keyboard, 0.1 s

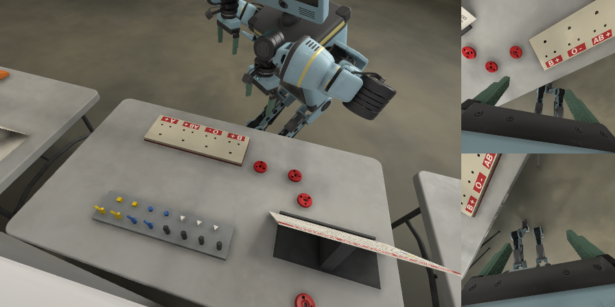R 13 503 1015, 0 100 0, -54 0 84, 110. L 129 523 652, 0 100 0, -54 0 84, 110. Base. Camera 788, 4 79 62, 100 -6 0

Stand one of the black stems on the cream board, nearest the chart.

B 27 -3 -0.9
